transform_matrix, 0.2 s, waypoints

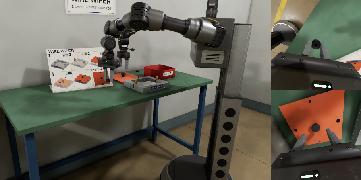R 642 -329 100, 0 0 -100, -77 64 0, 70. L 620 221 137, 0 0 -100, 97 -26 0, 27. Base. Camera 290 1439 481, 13 -94 -31, -99 -15 2
right matrix: -0.637 -0.771 -0.004 0.642 -0.771 0.637 -0.005 -0.329 0.006 0.000 -1.000 0.100; gripper: 0.070
left matrix: 0.257 0.966 -0.001 0.620 0.966 -0.257 0.000 0.221 0.000 -0.001 -1.000 0.137; gripper: 0.027
base: 0.000 0.000 0.000

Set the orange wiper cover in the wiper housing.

right matrix: -0.637 -0.771 -0.004 0.642 -0.771 0.637 -0.004 -0.332 0.005 0.000 -1.000 0.061
left matrix: 0.257 0.966 -0.002 0.620 0.966 -0.257 0.001 0.221 0.000 -0.002 -1.000 0.137; gripper: 0.000
